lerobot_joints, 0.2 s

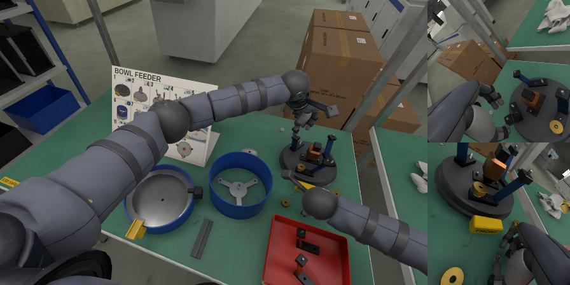R joints 54 39 -87 110 21 -93 110, 490 -177 816, 0 1 -100, 82 -57 0, 16, tips 17 25 106, 17 69 107, 6 44 74, -10 40 66, -21 39 59. L joints 75 4 -73 62 55 -61 25, 667 -83 985, 1 -2 -100, -84 55 -2, 36, tips 15 -21 124, 24 -72 125, 7 -72 125, -10 -40 66, -21 -39 59. Torso joints 729. Base. Head 20 48. Camera 124 27 1439, 63 23 -74, 34 -94 0
{"right_j1.pos": 54.0, "right_j2.pos": 38.9, "right_j3.pos": -87.5, "right_j4.pos": 109.5, "right_j5.pos": 21.4, "right_j6.pos": -92.7, "right_j7.pos": 109.9, "right_grip.pos": 16, "right_thumb_x.pos": 16.8, "right_thumb_y.pos": 25.5, "right_thumb_z.pos": 106.2, "right_index_x.pos": 17.0, "right_index_y.pos": 69.0, "right_index_z.pos": 107.3, "right_middle_x.pos": 6.3, "right_middle_y.pos": 43.6, "right_middle_z.pos": 74.1, "right_ring_x.pos": -9.5, "right_ring_y.pos": 40.0, "right_ring_z.pos": 66.0, "right_little_x.pos": -21.4, "right_little_y.pos": 39.0, "right_little_z.pos": 59.5, "left_j1.pos": 75.2, "left_j2.pos": 4.3, "left_j3.pos": -73.3, "left_j4.pos": 62.0, "left_j5.pos": 55.4, "left_j6.pos": -60.9, "left_j7.pos": 24.5, "left_grip.pos": 38, "left_thumb_x.pos": 14.6, "left_thumb_y.pos": -21.0, "left_thumb_z.pos": 124.2, "left_index_x.pos": 23.5, "left_index_y.pos": -72.2, "left_index_z.pos": 125.3, "left_middle_x.pos": 6.8, "left_middle_y.pos": -71.8, "left_middle_z.pos": 125.5, "left_ring_x.pos": -9.8, "left_ring_y.pos": -40.3, "left_ring_z.pos": 66.2, "left_little_x.pos": -21.4, "left_little_y.pos": -38.7, "left_little_z.pos": 59.5, "t1.pos": 729.3, "forward.pos": 0.0, "left.pos": 0.0, "turn_left.pos": 0.0, "pan.pos": 20.1, "tilt.pos": 47.9}

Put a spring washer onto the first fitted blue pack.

{"right_j1.pos": 54.0, "right_j2.pos": 38.6, "right_j3.pos": -87.5, "right_j4.pos": 109.3, "right_j5.pos": 21.5, "right_j6.pos": -93.0, "right_j7.pos": 109.9, "right_grip.pos": 17, "right_thumb_x.pos": 16.8, "right_thumb_y.pos": 25.4, "right_thumb_z.pos": 106.2, "right_index_x.pos": 16.9, "right_index_y.pos": 68.9, "right_index_z.pos": 107.3, "right_middle_x.pos": 6.3, "right_middle_y.pos": 43.8, "right_middle_z.pos": 73.8, "right_ring_x.pos": -9.5, "right_ring_y.pos": 39.9, "right_ring_z.pos": 66.0, "right_little_x.pos": -20.7, "right_little_y.pos": 39.2, "right_little_z.pos": 59.0, "left_j1.pos": 75.2, "left_j2.pos": 4.3, "left_j3.pos": -73.3, "left_j4.pos": 62.0, "left_j5.pos": 55.4, "left_j6.pos": -60.8, "left_j7.pos": 24.5, "left_grip.pos": 38, "left_thumb_x.pos": 14.7, "left_thumb_y.pos": -20.4, "left_thumb_z.pos": 124.8, "left_index_x.pos": 23.5, "left_index_y.pos": -72.3, "left_index_z.pos": 125.3, "left_middle_x.pos": 6.8, "left_middle_y.pos": -72.0, "left_middle_z.pos": 125.5, "left_ring_x.pos": -9.9, "left_ring_y.pos": -40.3, "left_ring_z.pos": 65.7, "left_little_x.pos": -21.2, "left_little_y.pos": -38.8, "left_little_z.pos": 59.6, "t1.pos": 729.3, "forward.pos": 0.0, "left.pos": 0.0, "turn_left.pos": 0.0, "pan.pos": 20.1, "tilt.pos": 47.9}
